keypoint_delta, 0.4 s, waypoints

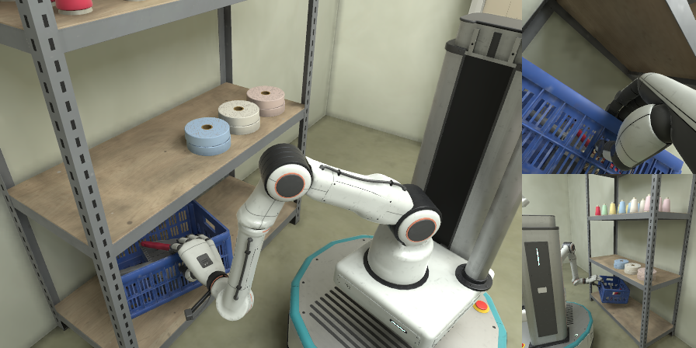R -241 961 924, -46 67 58, -38 -74 55, 25, tips 20 41 176, 30 91 177, 6 82 178, -17 89 172, -39 102 155. Camera 1294, 1 56 83, 100 -2 0

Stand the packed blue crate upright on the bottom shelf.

R477551502466466512478483488t504536488i499485495m500492496r501497499l500499500
